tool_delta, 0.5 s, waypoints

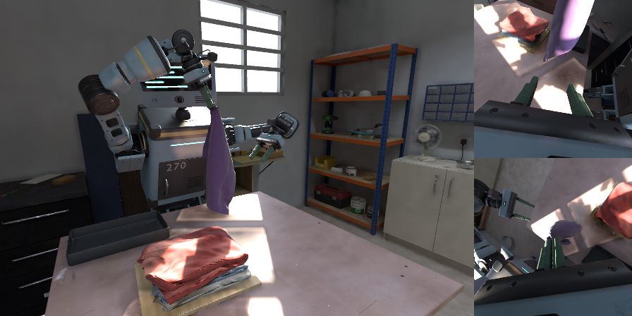R -91 1 867, 38 91 13, -23 23 -94, 2. L 83 224 993, -60 61 -51, -65 -1 76, 57. Base. Camera 1330, 0 22 98, 100 2 0

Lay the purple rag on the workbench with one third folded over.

R504504503493499540502 L507501506505499496500 B500500500
